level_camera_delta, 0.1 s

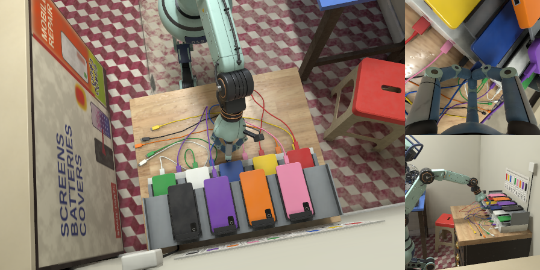R 3 972 223, -9 87 -49, -88 -30 -38, 1, tips 0 -11 132, 7 3 131, -5 3 133. Base. Camera 1054, -7 96 28, 100 7 0

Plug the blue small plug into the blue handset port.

R501502492500500500499t500507496i493497495m511494492 B500500500
